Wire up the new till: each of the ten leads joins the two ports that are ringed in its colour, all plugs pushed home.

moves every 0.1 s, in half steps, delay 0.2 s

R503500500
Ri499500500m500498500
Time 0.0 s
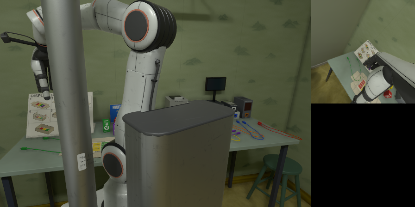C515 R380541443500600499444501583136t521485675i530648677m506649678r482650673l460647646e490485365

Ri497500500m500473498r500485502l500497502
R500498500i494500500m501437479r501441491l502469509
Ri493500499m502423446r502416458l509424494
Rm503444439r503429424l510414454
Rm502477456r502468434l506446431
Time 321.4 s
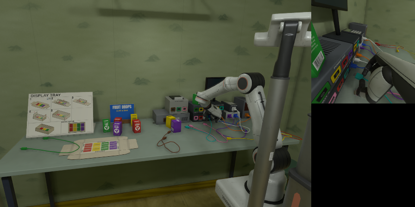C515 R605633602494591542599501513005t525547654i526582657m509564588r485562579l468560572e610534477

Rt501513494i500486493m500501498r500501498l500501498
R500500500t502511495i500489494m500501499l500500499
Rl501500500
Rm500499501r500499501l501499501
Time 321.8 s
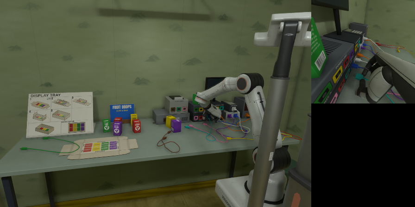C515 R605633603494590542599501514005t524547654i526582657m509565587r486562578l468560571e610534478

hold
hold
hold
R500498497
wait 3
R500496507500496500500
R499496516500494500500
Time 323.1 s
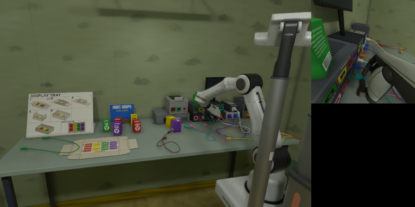C515 R604633607493591542599500516005t525547654i526582657m509564588r486561579l468560571e610535480

R499498508501500502500
R499500508
R499498506
Rt503513494i501488494m500500501l501500501
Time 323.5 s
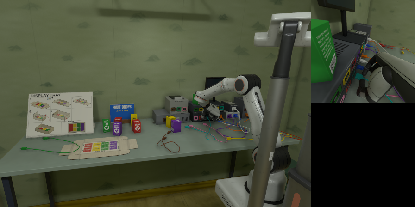C515 R604633609492591542599501517005t525547654i526582657m509564588r486561579l468560571e609537482

R501498502t504516493i502486493
R502498503t504518491i503484491
R502498503500502500500t504521490i504482490
Rt504523488i504479488
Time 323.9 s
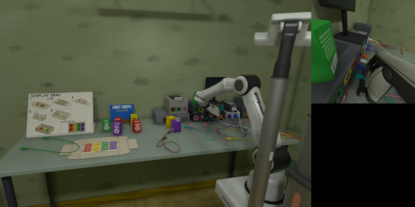C515 R603633610492590542599501517005t525547654i526582656m509564588r486561579l468559572e609537483

Rt504526487i503477486
R496498505t504525487
hold
R501498502t506525487
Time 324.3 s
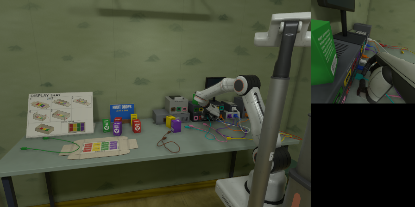C515 R604633610493590542599501515004t524547654i528582657m509564589r486561579l468560572e609537483

hold
hold
hold
hold
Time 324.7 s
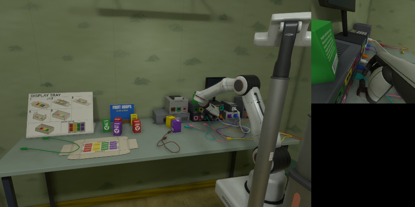C515 R603633610493590542599501516005t524547654i526582657m509564589r486561579l468560572e609537483

hold
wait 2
R504498505501500502500
R503498508500500503500
R503498510
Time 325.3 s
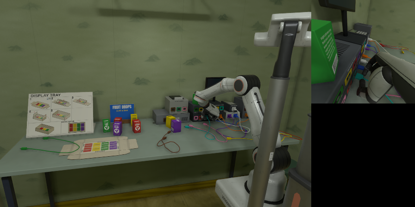C515 R603633610492590542599501516005t525547654i526582657m509564589r486561579l468560572e609537483

R503498510500500503500
R503498510
hold
hold
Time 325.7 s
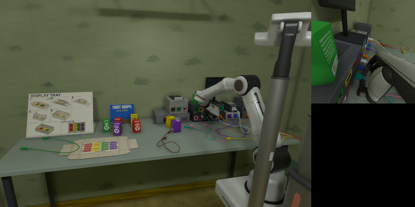C515 R603633611491590542599503516005t524547654i526582657m509564589r486561579l468560572e609537483

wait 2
R502500509500500500500
R501500512500500497500t507526486
R502500513501500492500
R501500514502500489500t504525488i505476485
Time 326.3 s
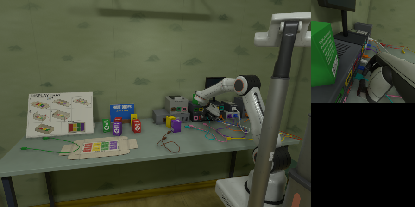C515 R603633611491590542599502516005t524547654i526582657m509564589r486561579l468560572e609537484

R499498516502500493500
R499498516
hold
R498500514
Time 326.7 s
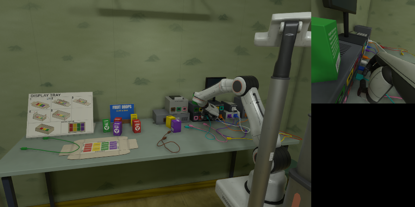C515 R604633611497590543599496515005t522547654i526582657m509564589r486561579l468560572e608539485

hold
hold
hold
hold
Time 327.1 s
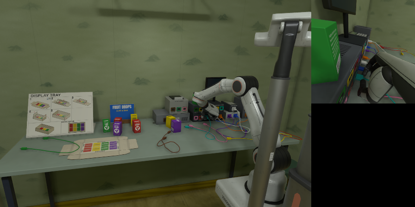C515 R604632612497590543599496515005t522547654i526582657m509564589r486561579l468560572e608539485

R500500513498502504500
R498500514499504506500
R497500512499498498500
R497502512500492490500
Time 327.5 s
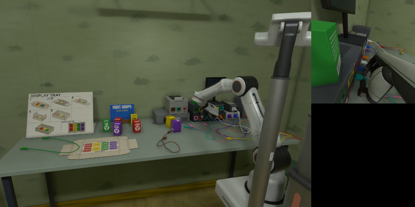C515 R604632612496590543599498513005t522547654i526582657m509564589r486561579l468560572e607539485

R497504512501492492500
R500506513500494497500
R500506513499500506500
R500504513497506510500
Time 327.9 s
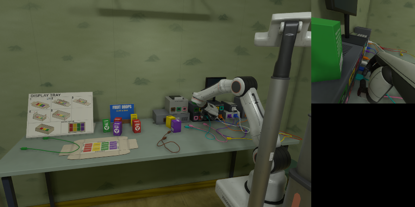C515 R604632612499590544599494515005t522547654i525582657m509564589r486561579l468560572e607539486

R498504514496500505500
R498504514499494498500
hold
R498504514500494500500
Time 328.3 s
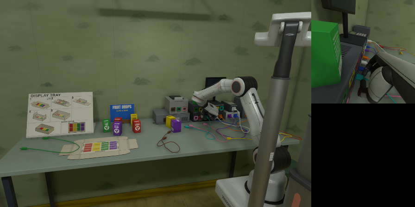C515 R604632612497590543599497513005t521547654i526582657m509564589r486561579l468560572e607540486

hold
hold
R500502507
R501502502498492501500
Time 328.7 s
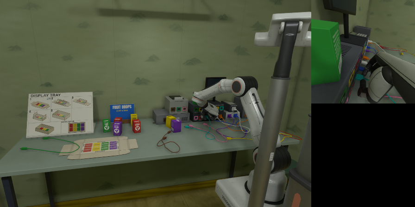C515 R604632612498590544599496514005t522547654i526582657m509564589r486561579l468560572e607539486

R503502498
R502502496500494500500
R500502503500498500500
R498502511498502501500
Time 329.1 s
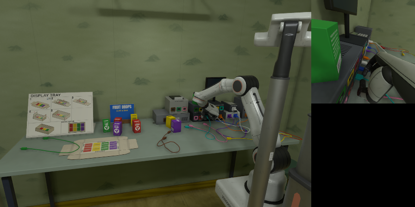C515 R604632612496590543598496517005t523547654i526582657m509564589r486561579l468560572e608538484

R498502517498504501500
R497502520
R497502520
hold
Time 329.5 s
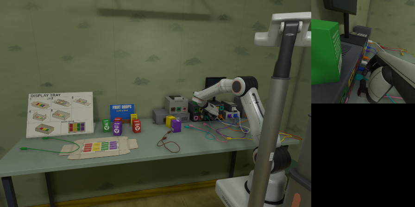C515 R604632612497590543599496515005t522547654i526582657m509564589r486561579l468560572e607539485

hold
R499504518499492498500t503513494i503487493
R499506518499488498500t501500500i500499500
Rt500499500i500501500
Rt502498500i500502500
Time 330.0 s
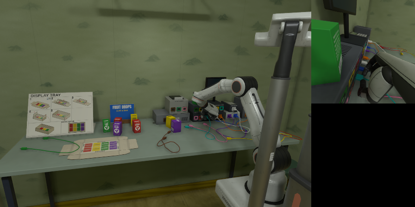C515 R604632612498590543599496515005t521547654i526582657m509564589r486561579l468560572e607539486

R499506506t501499500i499503500
R501502502t501498500i499504501
R502490499t502495500i499510501m500498506r500498505l501498504
R504478492i498510501m500497510
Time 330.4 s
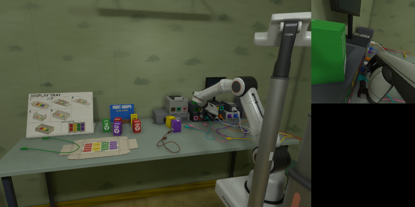C515 R603632615497590543598495518008t521544654i526583656m509564589r486561579l468560572e607539486

R506464478498500504500t502499500i499507500m500498512r500497510l501497508
R509460463t501502501i500500499m500500509r500499506l500499505
R512466456498502504500m500501506r500500505l500499503
R510478457496502505500i500498500m500501504r500500503l501500502
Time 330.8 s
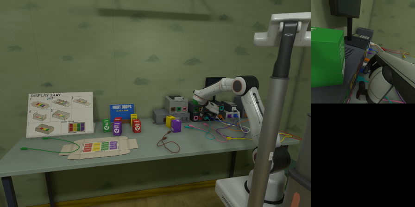C515 R604628613496591542598496519016t523540654i524593657m509561598r486559585l469557577e609538484

R507488470498502504500r500500503l501500502
R507494482r500500503l501500502
R504498492498500501500i500499500r500499502l500500503
Rr500499502
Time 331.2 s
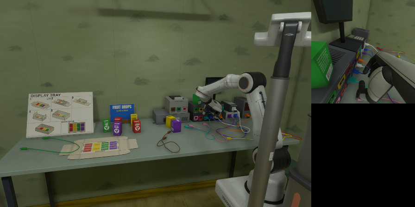C515 R605623605493591542598499518013t524542655i524592657m509562605r486558591l469556581e611533476

hold
hold
R483500488500492500500t501498500i500502500l501499501
R465500474500484500500
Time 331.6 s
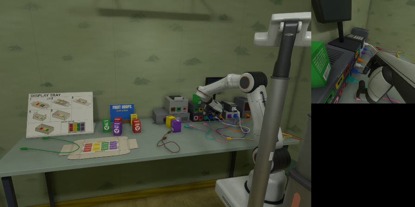C515 R606623604493591541598500518013t524542655i524591657m509562605r486557594l469556584e612532475

R447486463500476500500
R437472457500470500500
R435458454500468500500
R435452454500468500500
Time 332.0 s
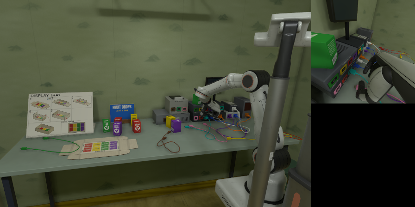C515 R598622599489591540596500528016t525541655i524593657m509562605r486557594l470555585e612530470

R432460454498466501500
R428476452498464501500
R428496452501464502500
R432516454501466502500
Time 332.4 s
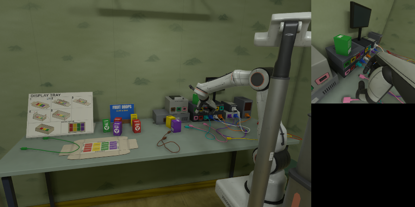C515 R581613588479591535584499554016t525541655i524593657m509562605r486557594l470555585e615526458

R447542463500474500500
R459562473502480499500
R471566482503486498500
R481556485503488498500
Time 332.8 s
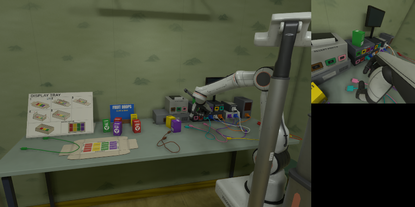C515 R567619579472591531571498571016t525541655i524593657m509562605r486557594l470555585e617524451

R487540490503492500500
R491530492501494502500
R496516495
R500504497500500500500
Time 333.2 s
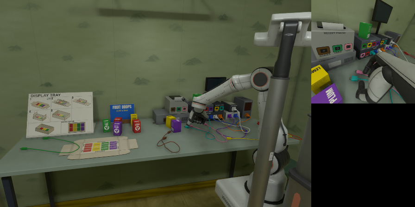C515 R563629576471591530565495576016t525541655i524593657m509562605r486557594l470555585e614525453

hold
hold
R492502513500490500500
R484506525500480500500
